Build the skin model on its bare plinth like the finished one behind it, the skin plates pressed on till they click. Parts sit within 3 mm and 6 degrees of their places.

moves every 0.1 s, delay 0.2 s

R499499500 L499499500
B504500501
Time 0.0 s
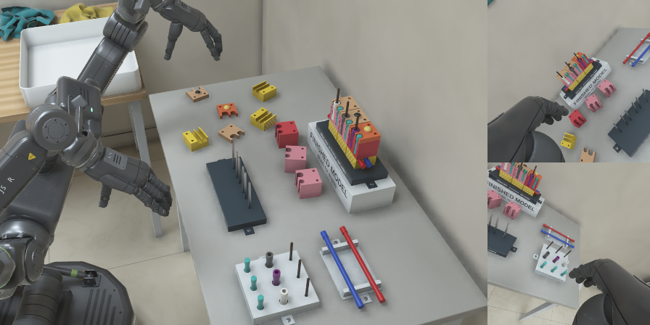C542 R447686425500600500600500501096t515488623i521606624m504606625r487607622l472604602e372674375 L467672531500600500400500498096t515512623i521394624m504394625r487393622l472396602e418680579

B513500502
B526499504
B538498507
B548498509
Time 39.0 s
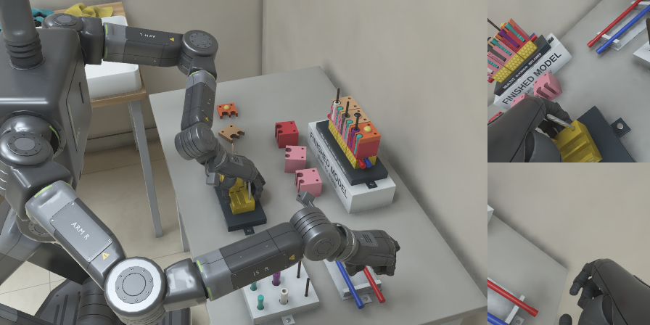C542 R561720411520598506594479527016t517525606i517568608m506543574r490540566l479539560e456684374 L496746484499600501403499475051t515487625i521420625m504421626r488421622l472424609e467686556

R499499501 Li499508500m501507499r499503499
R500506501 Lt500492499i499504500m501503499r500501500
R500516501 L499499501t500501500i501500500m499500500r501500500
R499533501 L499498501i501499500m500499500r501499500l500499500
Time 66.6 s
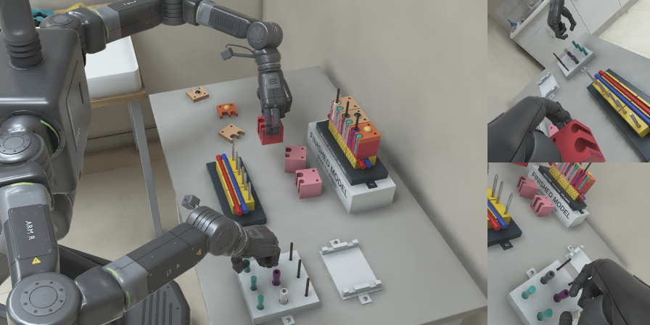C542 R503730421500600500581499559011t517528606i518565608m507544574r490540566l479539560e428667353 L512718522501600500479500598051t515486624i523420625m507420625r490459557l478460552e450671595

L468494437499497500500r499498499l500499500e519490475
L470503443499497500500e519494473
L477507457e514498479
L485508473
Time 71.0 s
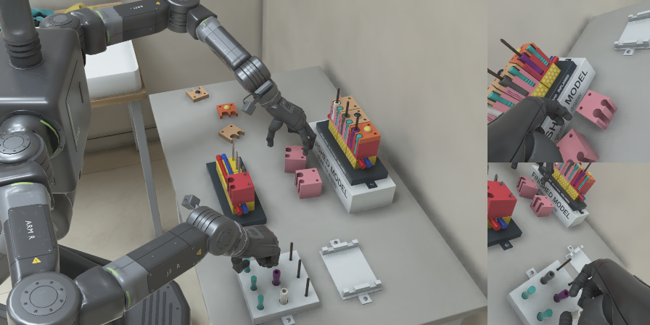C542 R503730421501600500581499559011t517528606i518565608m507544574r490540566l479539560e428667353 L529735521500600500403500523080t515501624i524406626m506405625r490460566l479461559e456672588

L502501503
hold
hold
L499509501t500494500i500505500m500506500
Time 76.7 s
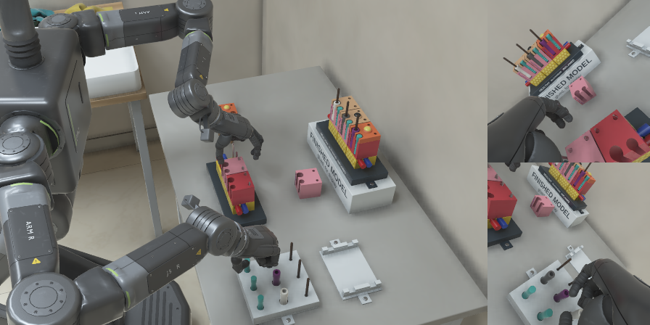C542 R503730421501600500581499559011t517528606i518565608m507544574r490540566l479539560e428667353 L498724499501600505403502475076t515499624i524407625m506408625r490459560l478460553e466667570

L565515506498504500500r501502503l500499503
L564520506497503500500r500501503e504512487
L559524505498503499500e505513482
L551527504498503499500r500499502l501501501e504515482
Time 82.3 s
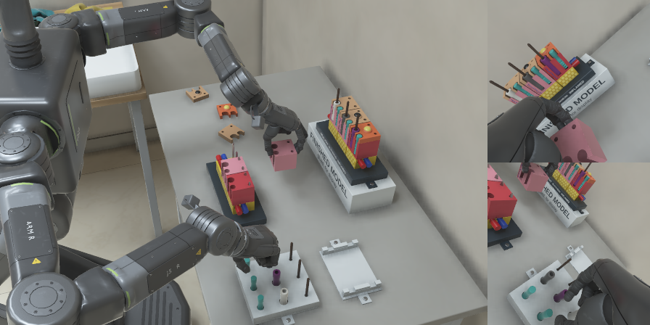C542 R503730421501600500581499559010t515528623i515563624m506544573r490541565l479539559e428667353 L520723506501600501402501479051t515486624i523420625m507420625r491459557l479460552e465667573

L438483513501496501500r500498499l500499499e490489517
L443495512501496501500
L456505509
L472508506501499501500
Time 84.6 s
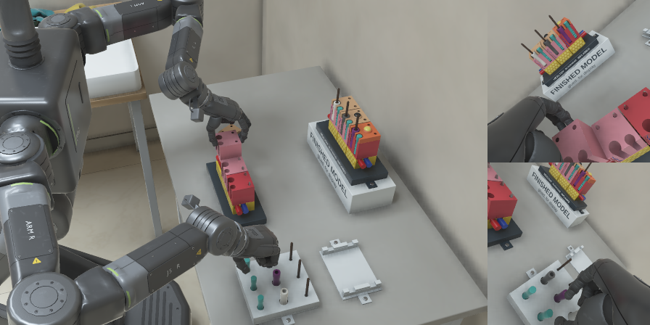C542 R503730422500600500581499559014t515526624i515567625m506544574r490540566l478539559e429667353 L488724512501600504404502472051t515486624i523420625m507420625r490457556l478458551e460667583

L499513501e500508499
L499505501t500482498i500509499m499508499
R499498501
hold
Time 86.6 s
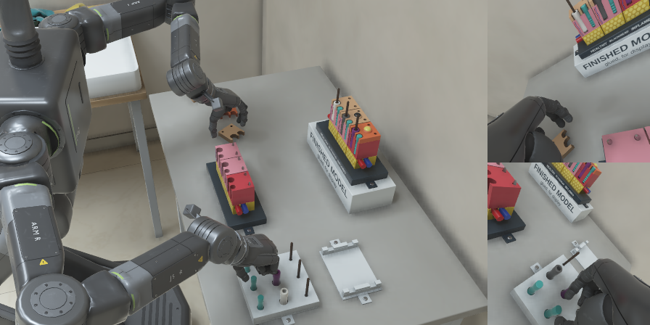C542 R503737422500600499581500558014t515526624i515567625m506544574r490540566l478539559e430669354 L487728537500600502428501431072t515497624i524410626m507410625r490459564l478461557e450667595

L497512563500464500500r500501501l500500501e475504523
L497514564500464499500e474508522
L497514563500464499500e475509519
L497514561500465499500e478506516
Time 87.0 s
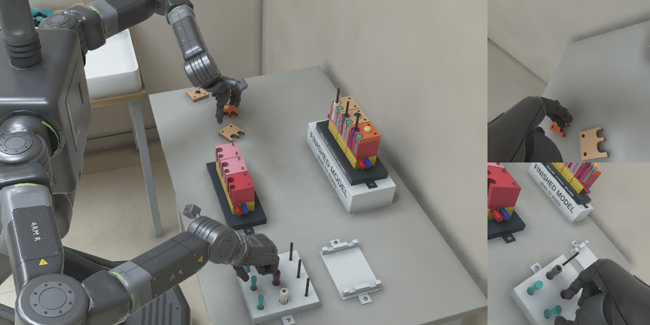C542 R503737422501600500581500558014t515526624i515567625m506544574r490540566l478539559e430669353 L486733561499600501468500405072t515497624i524410626m507410625r490460566l478461559e441667604

L497514556500468500500
L498512543500475500500
L499507529500483499500
L499503514500492499500
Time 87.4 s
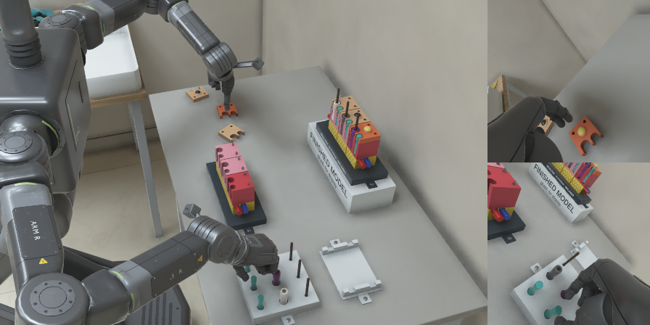C542 R503737422500600499581500558014t515526624i515567625m506544574r490540566l478539559e430669354 L485738581500600500508500400072t515497624i524410626m507410625r490460566l478461559e435669609

hold
hold
hold
hold
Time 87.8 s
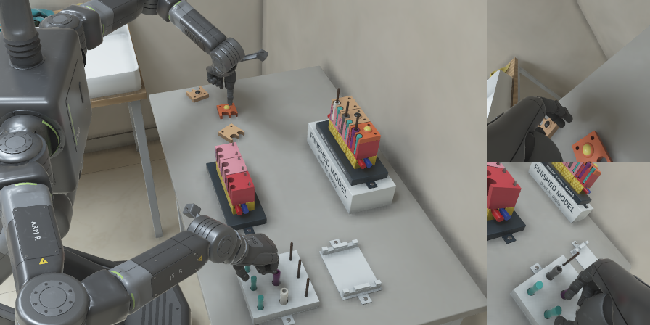C542 R503737422501600499581500558014t515526624i515567625m506544574r490540566l478539559e430669353 L485740589501600500523500403072t515497624i524410626m507410625r490460566l478461559e432670610

hold
L499500499
R500500500
hold
L500499500
R499499500
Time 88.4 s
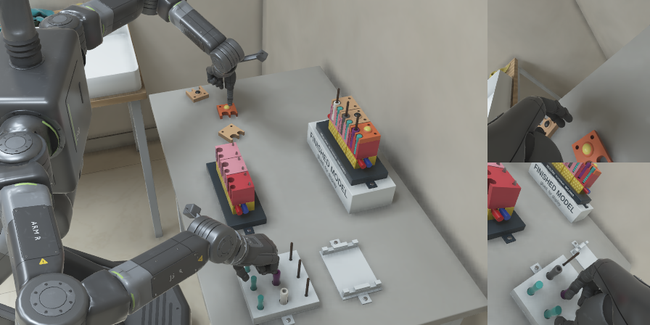C542 R503737422500600499581500558014t515526624i515567625m506544574r490540566l478539559e430669354 L485741588501600500523500403072t515497624i524410626m507410625r490460566l478461559e432670610

hold
R499502500t500505500i500496500
R499508500
R499512500500499500500
R499513500t500504500i500496500
R499509500i500496500e504499502
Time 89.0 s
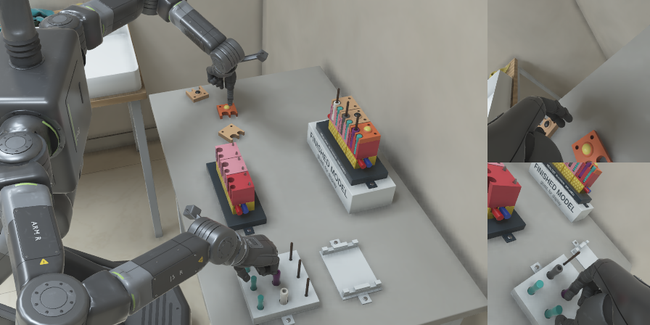C542 R503739422501600500581500558010t515530624i515565625m506544574r490540566l478539559e430670354 L485741588501600500523500403072t515497624i524410626m507410625r490460566l478461559e432670610

Rt500503500i500496500
Rt500504500i500496500
Ri501496500
Rt500501500i500499500
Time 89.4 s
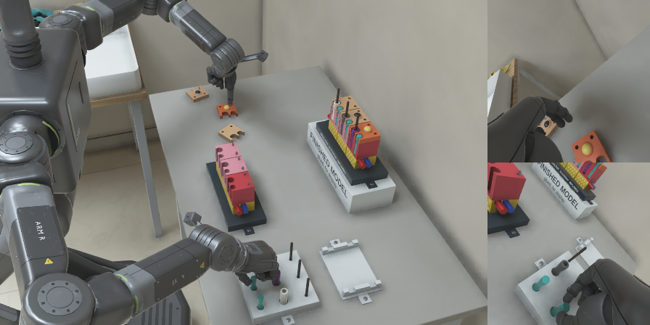C542 R503743422500600499581500559004t515534624i516560625m506544574r490540566l478539559e431670354 L485741588501600500523500403072t515497624i524410626m507410625r490460566l478461559e432670610

Rt501504498i501495498m500500499r500500499l501500499
R500495500t501509497i501491497m500500497r500500497l501500497
R500488500t501511496i502490496
R499476501i502490497m500500497r500500497l501500497
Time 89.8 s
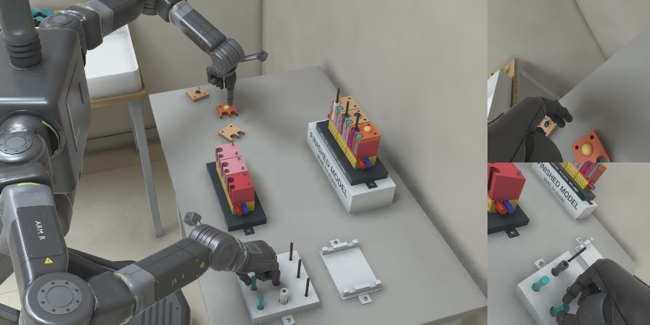C542 R503743422500600499581500559002t515534624i516559625m506544574r490540566l479539559e431670354 L485741588501600500523500403072t515497624i524410626m507410625r490460566l478461559e432670610

R498464502m500500497r500500497l501500498
R497455510t501510497m500500497l500500498
R494453523500501500500m500500497r500500497l500500498
R490457540
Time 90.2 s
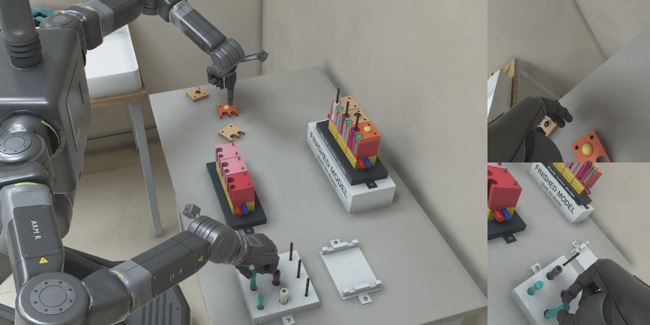C542 R503733422501600500581500559001t515536624i517559625m506544570r491540561l480539555e429667353 L485741588501600500523500403072t515497624i524410626m507410625r490460566l478461559e432670610

R487462553500502500500m500500497r500500497l500501498
R486469561e540488522
R485474565501502500500m500500497r499501498l500501498e546485530
R485480567501502500500
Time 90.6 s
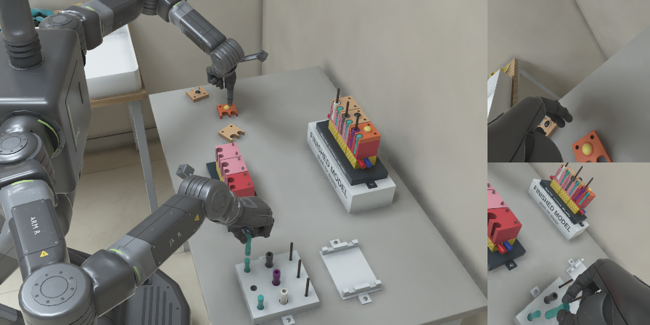C542 R499717438501600500582500557001t515536624i517558625m506544566r491540558l479540553e439664358 L485740588501600500523500403072t515497624i524410626m507410625r490460566l478461559e432670610

R484485567501502500500m500501498l500501499
R483489568501502500500m500501498r500501499
R483492568501502499500e548491558
R483497568501502499500e544491565
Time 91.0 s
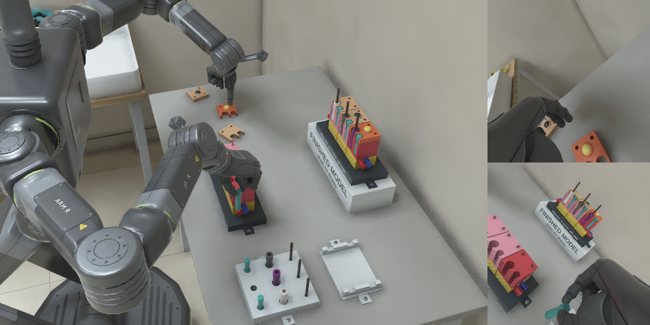C542 R494711460501600500583499556001t515536624i517558625m506544564r490541557l479541552e454660369 L485741589501600500523500403072t515497624i524410626m507410625r490460566l478461559e432670610

R483502568501502499500t502509497r500502499
R483507565
R484511561501502500500
R488512549e516506558
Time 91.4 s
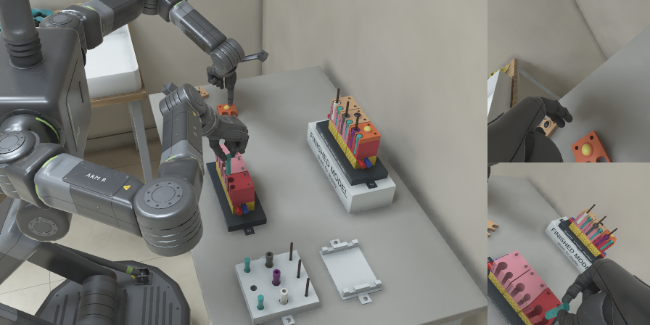C542 R488709486502600501585498553001t515536624i517558625m506545562r490542556l478541551e471657393 L485741589501600500523500403072t515497624i524410626m507410625r490460566l478461559e432670610

R491511534
R495507518
hold
hold
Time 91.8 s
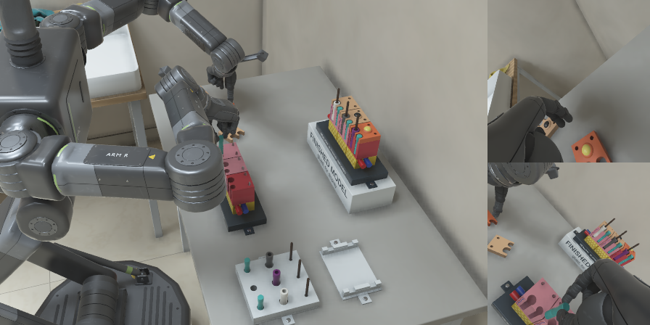C542 R483714506501600501585498552001t516536624i517558625m506545562r490543556l478541551e478659415 L485741589501600500523500403072t515497624i524410626m507410625r490460566l478461559e432670610

hold
hold
hold
hold
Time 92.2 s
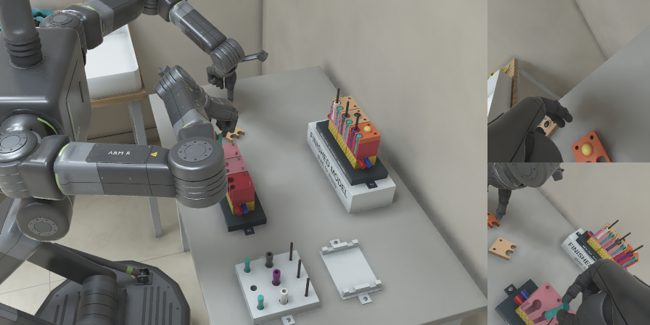C542 R483715508502600502585498552001t516536624i517558625m506545562r490543556l478541551e479660417 L485741589501600500523500403072t515497624i524410626m507410625r490460566l478461559e432670610

hold
R499499498
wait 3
R498501499500501498500
R498504500500502497500
R498509500500502497500
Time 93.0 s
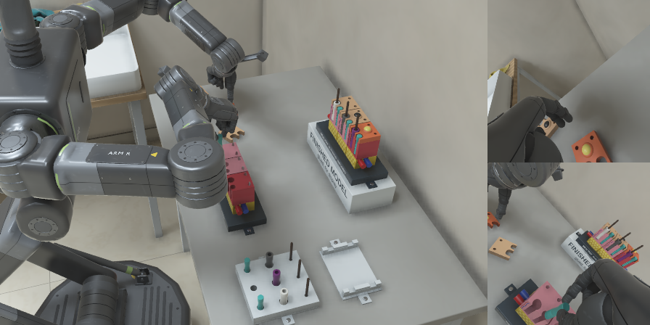C542 R483715508502600502585498552001t516536624i517558625m506545562r490543556l478541551e479660417 L485741589501600500523500403072t515497624i524410626m507410625r490460566l478461559e432670610

R499512499
R500516498
R500518498
R499521498
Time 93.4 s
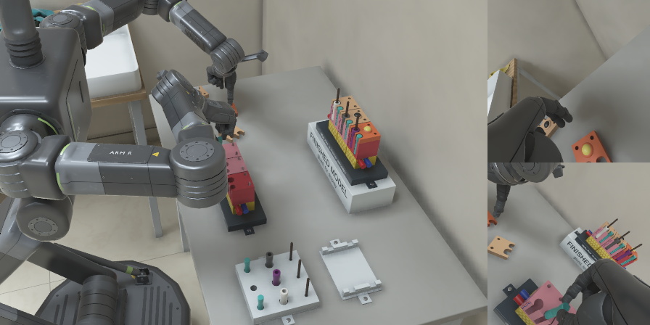C542 R483718508505600501586495550001t516536624i517558625m506545562r490543556l478541551e479662418 L485741589501600500523500403072t515497624i524410626m507410625r490460566l478461559e432670610

R499520499
R499516499e500508502
R499510499
R499504499
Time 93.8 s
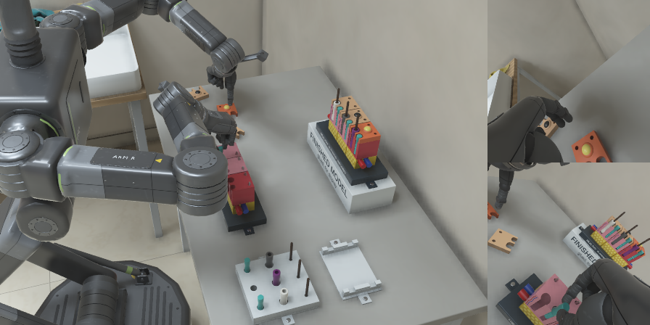C542 R483727508505600501586495550001t516536624i517558625m506545562r490543556l478541551e479668418 L485741589501600500523500403072t515497624i524410626m507410625r490460566l478461559e432670610

hold
hold
R499499499
hold
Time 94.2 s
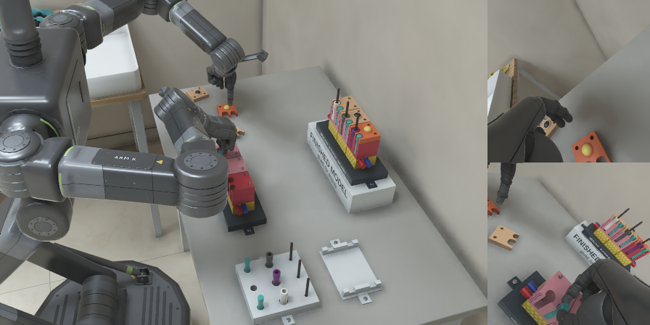C542 R483729508505600501586495550001t516536624i517558625m506545562r490543556l478541551e479668418 L485741589501600500523500403072t515497624i524410626m507410625r490460566l478461559e432670610

Rt501505499i500495498
R499498499t500499500i500499500
Ri500501500
R499497499t500499500i500502500
R499493499t500498500i500502500
R499486499t500497500i500503500
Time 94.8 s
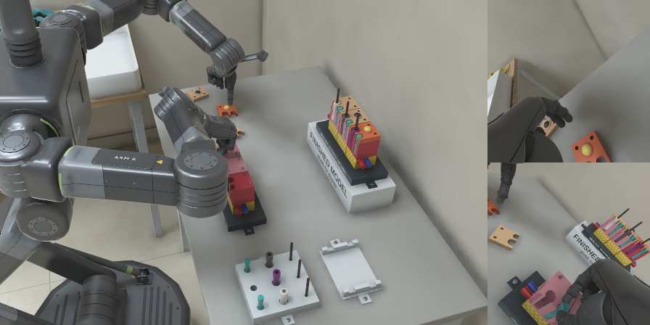C542 R483729508505600501586495550004t516534624i516560626m506545562r490543556l478541551e479668419 L485741589501600500523500403072t515497624i524410626m507410625r490460566l478461559e432670610

R500482495t500493500i500507500m500499504r500498504l500500502
R502483487500499500500i499506500l500499503
R506489471m500498508r500498507l501497504
R510496452500498501500t499498500m500499507l501498505e487493449
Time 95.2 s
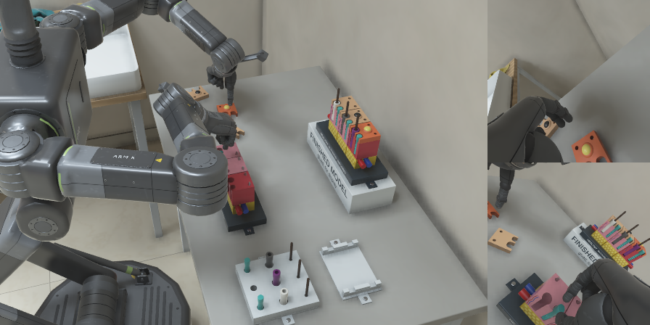C542 R483724507505600501586495550011t516529624i516565625m506544565r490542558l478541552e479665416 L485741589501600500523500403072t515497624i524410626m507410625r490460566l478461559e432670610

R513502436500498501500m500500506r500500504l500500503e478497432
R514507428500497501500m500500502r500500502l500500503e469498426
R514511426499497501500m500500502r500500502e462500427
R515512427499497501500
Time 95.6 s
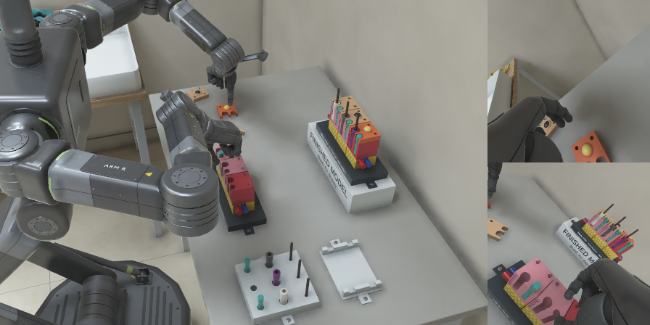C542 R486723492504600501585496552014t515526624i516568626m507543572r490541564l479539557e474664400 L485741589501600500523500403072t515497624i524410626m507410625r490460566l478461559e432670610

R515513427499498501500l500500501
R515515426499498501500r500500501
R514516428499498501500e447501453
R514517431499497501500e451500463
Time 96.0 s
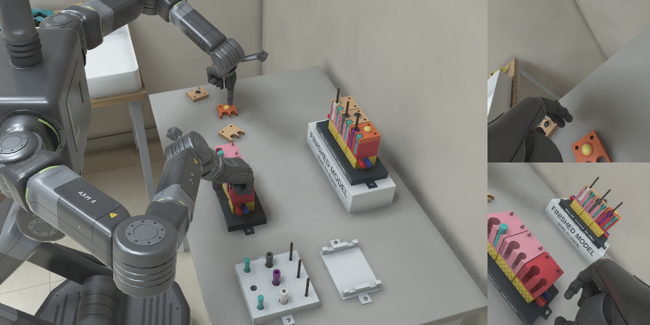C542 R493728461503600500583498555014t515526624i516568626m507543574r490541565l478539559e453665368 L485741589501600500523500403072t515497624i524410626m507410625r490460566l478461559e432670610

R512516444e462500474
R508515461e476501485
R504510479e488502493
R502504492
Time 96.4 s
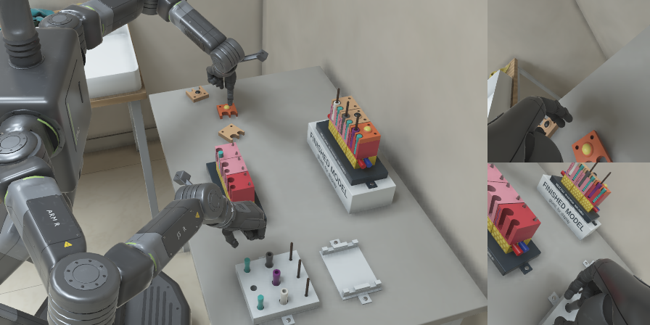C542 R498735437501600500582499558014t515526624i516568626m507543574r490541566l478539559e438665357 L485741588501600500523500403072t515497624i524410626m507410625r490460566l478461559e432670610

hold
hold
hold
R499499500
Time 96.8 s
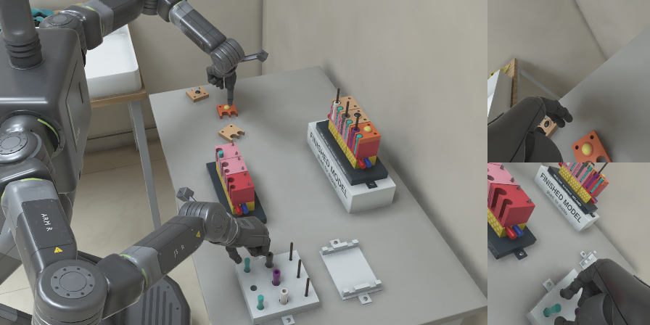C542 R499737433501600500581499558014t515526624i516568626m507543574r490541566l478539559e437666357 L485741589501600500523500403072t515497624i524410626m507410625r490460566l478461559e432670610

hold
hold
R499499501
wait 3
R500506501500499500500t500502501i499497500
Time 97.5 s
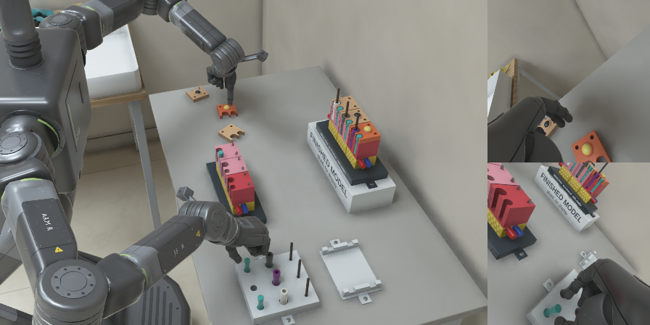C542 R499737433501600500581499558014t515526624i516568626m507543574r490541566l478539559e437666357 L485741588501600500523500403072t515497624i524410626m507410625r490460566l478461559e432670610

R501512501t500504501i500495500
R500515501t500504500i500494500
R500512501t500506500i501494500
R499507500t500506500i501494500
